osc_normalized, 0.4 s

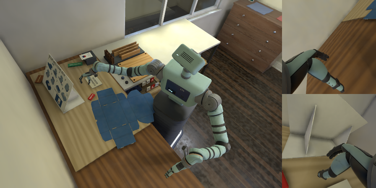R 387 -715 893, 39 10 -92, 56 -82 15, 49, tips 13 6 105, 18 68 106, 4 69 106. L 526 273 931, 8 -3 -100, -94 34 -9, 81, tips 13 10 103, 18 -89 104, 3 -89 105. Base. Camera 914 203 2050, -52 -32 -79, -62 78 9

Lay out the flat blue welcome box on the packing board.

[0.217, 0.038, 0.042, 0.121, -0.190, -0.370, 0.04, 0.000, 0.016, 0.000, 0.000, -0.024, 0.000, 0.000, -0.011, 0.000, 0.000, 0.000, 0.000, 0.000, 0.000, 0.000, -1.00, 0.000, 0.000, 0.000, 0.000, 0.000, 0.000, 0.000, 0.000, 0.000, 0.000, 0.000, 0.000]
